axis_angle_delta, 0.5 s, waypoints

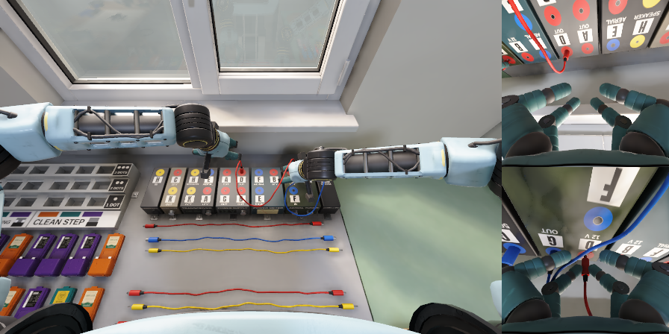R 513 -149 84, 50 7 -86, -18 98 -2, 32, tips 19 -24 109, 19 24 109, -19 12 131, -19 -12 131. L 516 87 196, 49 -10 -87, 17 99 -1, 32, tips 19 24 109, 19 -24 109, -19 -16 131, -19 16 131. Base. Head 0 53. Camera 128 0 636, 60 0 -80, 0 -100 0

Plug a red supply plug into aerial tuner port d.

right position: 0.3 0.1 -0.4; rotation: 0.26 0.95 0.17 0.5; gripper: 3.1; thumb: 0.0 -0.1 0.0; index: 0.0 0.0 0.0; middle: -0.1 -1.3 -0.5; ring: -0.1 1.3 -0.5
left position: 0.0 0.0 0.0; gripper: 3.2; thumb: 0.0 0.0 0.0; index: 0.0 0.0 0.0; middle: 0.0 0.0 0.0; ring: 0.0 0.0 0.0
base: 0.0 0.0 0.0
